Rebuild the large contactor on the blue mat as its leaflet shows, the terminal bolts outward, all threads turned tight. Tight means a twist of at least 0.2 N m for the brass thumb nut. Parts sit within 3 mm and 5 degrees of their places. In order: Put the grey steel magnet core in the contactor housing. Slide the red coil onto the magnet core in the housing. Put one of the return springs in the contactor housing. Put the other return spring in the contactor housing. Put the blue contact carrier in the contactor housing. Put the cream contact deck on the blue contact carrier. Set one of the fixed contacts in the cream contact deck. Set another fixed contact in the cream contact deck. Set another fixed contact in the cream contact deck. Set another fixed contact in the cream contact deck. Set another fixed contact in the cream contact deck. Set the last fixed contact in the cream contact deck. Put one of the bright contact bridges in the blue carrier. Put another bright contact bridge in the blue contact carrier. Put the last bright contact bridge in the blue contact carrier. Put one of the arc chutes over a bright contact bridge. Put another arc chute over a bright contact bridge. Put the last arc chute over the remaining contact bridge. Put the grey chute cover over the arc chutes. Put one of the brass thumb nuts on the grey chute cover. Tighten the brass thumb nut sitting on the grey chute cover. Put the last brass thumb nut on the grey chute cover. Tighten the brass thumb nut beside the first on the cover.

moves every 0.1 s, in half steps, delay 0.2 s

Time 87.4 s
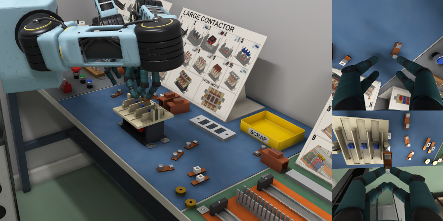C528 R480631517493597478562487423007t518489630i519512631m481505628r481493628e498571454 L463656602514596525412500548039t519527631i519473631m481473631r481527631e421571648

R484566502m500493497r500507497 L493508511504518500500
R492540499 L496502502
R496520498502500500500
Rt500508497
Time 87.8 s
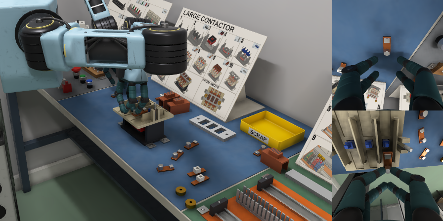C528 R476643518491597478559487421008t518489630i519512631m481505628r481493628e500576457 L462658605519595525421500561039t519527631i519473631m481473631r481527631e416573651

hold
hold
hold
Ri500486494m500494497r500506497
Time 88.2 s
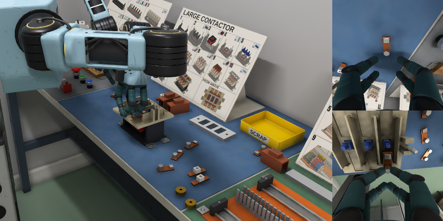C528 R476644518491597479560488421008t518488631i519512631m481505628r481493628e500577457 L462658605519595525421500561039t519527631i519473631m481473631r481527631e416573651

hold
R500500496t500508497i500487494
hold
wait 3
R498500498
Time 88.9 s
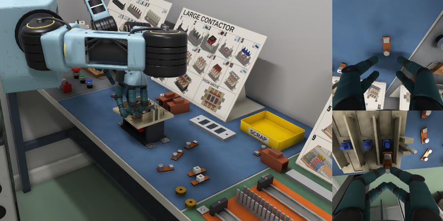C528 R476644518491597479560488421008t518488631i519512631m481505628r481493628e499577457 L462658605519595525421500561039t519527631i519473631m481473631r481527631e416573651

R498504500500500498500
R498506500500500496500
R498508500
R498508500
hold
R498504498
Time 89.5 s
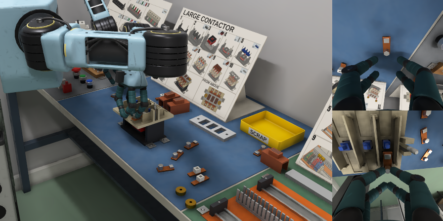C528 R476645518493597478559487421008t518488631i519512631m481505628r481493628e500577458 L462658605519595525421500561039t519527631i519473631m481473631r481527631e416573651

R496502498
R494502497
R492500497
R494500499501502506500
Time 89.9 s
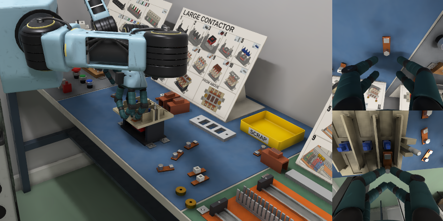C528 R476646518493597478559487421008t518488631i519512631m481505628r481493628e500577458 L462658605519595525421500561039t519527631i519473631m481473631r481527631e416573651

R498500498502502514500
R504500500503502524500
R508500497504500530500
R508500497505500526500
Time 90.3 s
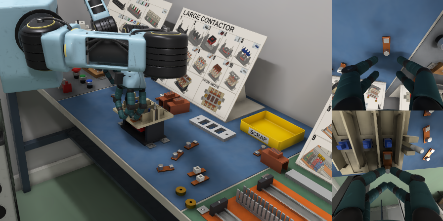C528 R475646518489597479559489420008t518488631i519512631m481505628r481493628e499578457 L462658605519595525421500561039t519527631i519473631m481473631r481527631e416573651

R504500498506500513500
hold
R500500498
hold
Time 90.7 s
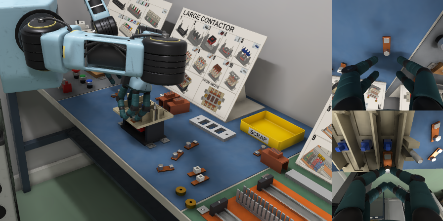C528 R476646518477595481560498420008t518488631i519512631m481505628r481493628e499580454 L462658605519595525421500561039t519527631i519473631m481473631r481527631e416573651

hold
Rt500506498i500490496m500496498r500504498
Rt500502500i500497499m500499500r500501500
Rt500499500i500501500m500501500r500499500
Rt500497500i500503500m500503500r500497500
Rt500495500i500505500m500505500r500495500
Rt500494500i500506500m500509501r500493501
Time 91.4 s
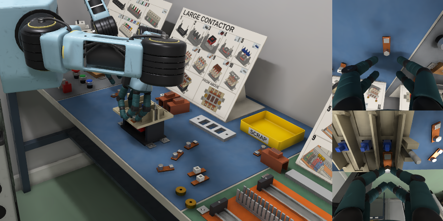C528 R477646518477596482560499420010t518487631i519514631m481506629r481492629e498580453 L462658605519595525421500561039t519527631i519473631m481473631r481527631e416573651

Ri500504500m500509502r500492502
Rm500508502
Rr500496501
Rm500503501r500497501
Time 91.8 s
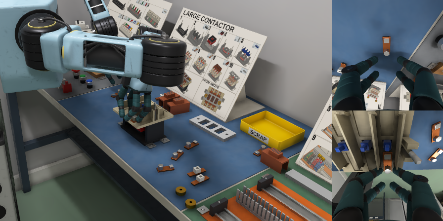C528 R477646518477596482560499420022t518481631i519519631m481514630r481485630e498580453 L462658605519595525421500561039t519527631i519473631m481473631r481527631e416573651

R498496500
R498484500
R502468498m500501500
R515440488502494500500
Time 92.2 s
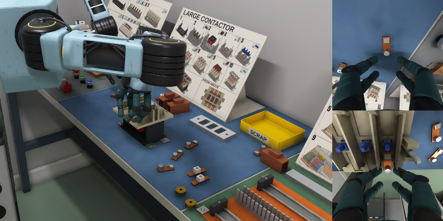C528 R477646518477596482560499420022t518481631i519519631m481518631r481481631e498580453 L462658605519595525421500561039t519527631i519473631m481473631r481527631e416573651

R533424474500486500500
R570450447500472502500
R604492423498460502500e476496447
R626538409498452502500e473510443
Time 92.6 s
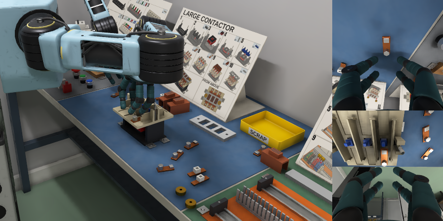C528 R481637515479596481565499424022t518481631i519519631m481519631r481481631e497576449 L462658605519595525421500561039t519527631i519473631m481473631r481527631e416573651

R630566404496450502500
R609588419498458502500
R581600438498468500500
R548592462498480498500
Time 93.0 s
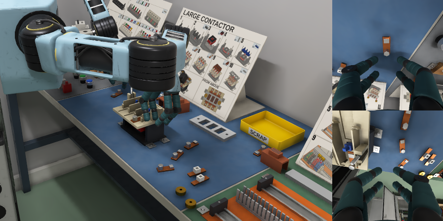C528 R501644501482595476581501442022t518481631i519519631m481519631r481481631e493579441 L462658605519595525421500561039t519527631i519473631m481473631r481527631e415574651

R524574479498488498500
R509546491
R502524496
hold
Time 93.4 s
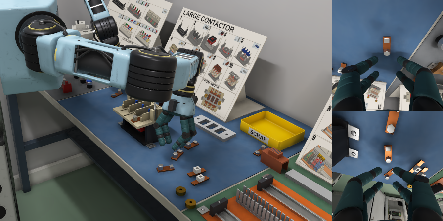C528 R507657496484595473586501449022t518481631i519519631m481519631r481481631e493583441 L462658605519595525421500561039t519527631i519473631m481473631r481527631e415574651

hold
hold
hold
R498514500
R498528502500498498500
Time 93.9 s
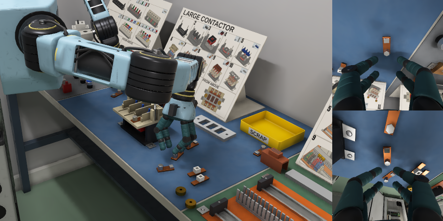C528 R507658496484595473586500450022t518481631i519519631m481519631r481481631e493583441 L462658605519595525421500561039t519527631i519473631m481473631r481527631e415574651

R498536502
R498532502
R498522500
R498510500502500500500
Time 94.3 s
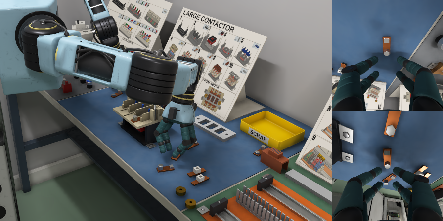C528 R507662497485595473587500450022t518481631i519519631m481519631r481481631e494585443 L462658605519595525421500561039t519527631i519473631m481473631r481527631e415574651

R498504498
hold
hold
Rt500505500i500495500m500495500r500505500
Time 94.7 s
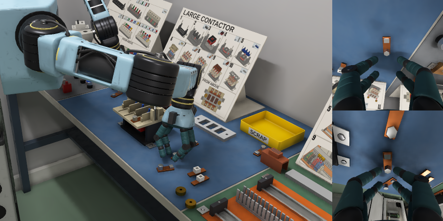C528 R507664497485595473587500450022t518481631i519519631m481519631r481481631e494586442 L462658605519595525421500561039t519527631i519473631m481473631r481527631e415574651

R498500500
Rt500505500i500495500m500495500r500505500
Rt500505500i500495500m500495500r500505500
Rt500503499i500495498m500495498r500505498
